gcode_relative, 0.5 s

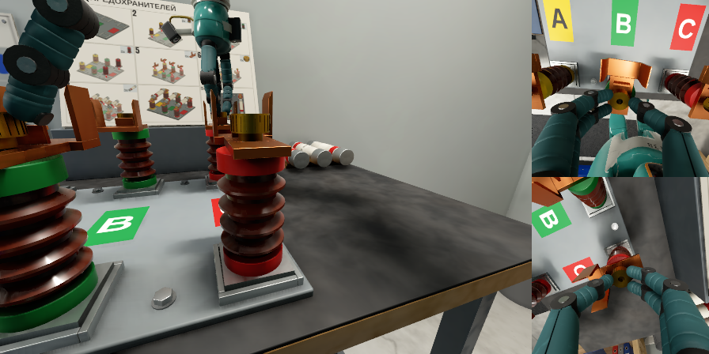R 571 -147 153, 1 -1 -100, 88 -48 1, 17, tips 0 -18 145, 12 16 146, -12 17 146. L 350 37 152, -1 0 -100, -16 -99 0, 21, tips 0 20 146, 12 -18 146, -12 -19 147. Base. Camera 180 -43 142, 85 -44 -29, -46 -89 0

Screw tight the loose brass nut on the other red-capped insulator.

T1 G91 G1 X1.4 Y0.3 Z-0.1 A0.7 B-0.4 C-61.9 S1.0
T2 G91 G1 X1.0 Y0.5 Z3.6 A0.2 B-0.5 C63.1 S27.4
T2 M100 (thumb) 0.0 2.9 0.3
T2 M100 (index) 0.0 -2.6 1.2
T2 M100 (middle) 0.0 -2.6 0.1
